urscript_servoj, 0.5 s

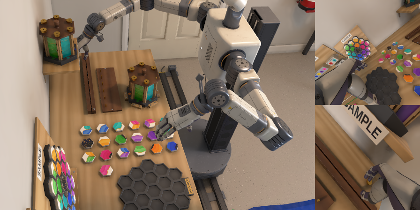R joints 87 35 -94 67 78 -48 20, 733 -211 55, -1 0 -100, 96 29 -1, 36, tips 15 22 124, 24 73 125, 7 72 126, -10 40 66, -22 39 59. L joints 88 93 -52 105 92 -89 13, 429 499 308, 0 0 -100, -100 0 0, 96, tips 15 12 123, 21 -106 124, 4 -106 125, -13 -107 122, -28 -104 102. Torso joints 624. Base. Camera 723 1140 1197, -22 -64 -74, -97 21 11
servoj([1.5177, 0.6188, -1.6455, 1.1715, 1.3685, -0.8443, 0.3422]) # right
rq_move(160) # right
set_thumb([0.015, 0.022, 0.124]) # right
set_index([0.024, 0.073, 0.125]) # right
set_middle([0.007, 0.072, 0.126]) # right
set_ring([-0.010, 0.040, 0.066]) # right
set_little([-0.022, 0.039, 0.059]) # right
servoj([1.5351, 1.6213, -0.9008, 1.8346, 1.5985, -1.5527, 0.2235]) # left
rq_move(0) # left
set_thumb([0.015, 0.012, 0.123]) # left
set_index([0.021, -0.106, 0.124]) # left
set_middle([0.004, -0.106, 0.125]) # left
set_ring([-0.013, -0.107, 0.122]) # left
set_little([-0.028, -0.104, 0.102]) # left
set_torso([0.624])
set_base([0.000, 0.000, 0.0000])

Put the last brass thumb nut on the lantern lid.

servoj([1.4699, 0.4847, -1.5827, 0.8434, 1.4623, -0.8274, 0.1248]) # right
rq_move(161) # right
set_middle([0.006, 0.072, 0.126]) # right
set_little([-0.021, 0.039, 0.060]) # right
servoj([1.5355, 1.6216, -0.9008, 1.8346, 1.5994, -1.5525, 0.2236]) # left
set_base([0.000, 0.000, 0.0002])
